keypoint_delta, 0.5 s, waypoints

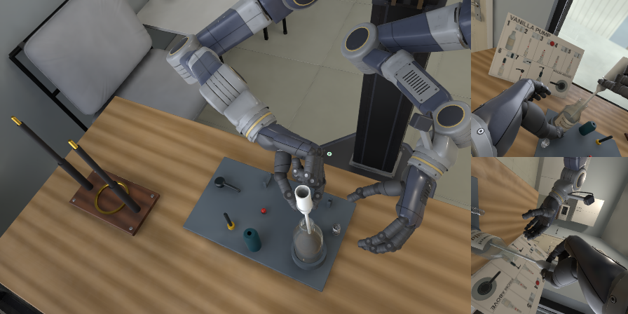R 6 583 276, 1 47 -88, 100 -2 0, 6, tips 16 32 124, 16 61 125, 6 45 62, -10 43 56, -22 42 51. L 104 681 278, -86 50 -6, -7 0 100, 76, tips 15 -1 124, 21 -92 126, 4 -93 125, -12 -93 122, -28 -94 108. Base. Camera 842, -16 83 54, 98 19 0

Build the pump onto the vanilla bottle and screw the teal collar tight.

R500549500507500501494501500t501507498i501493498m500499501r500500500l500500500 L500500500501500496501500505t500500500i500500499m500500500r500500500l500500500 B500500500
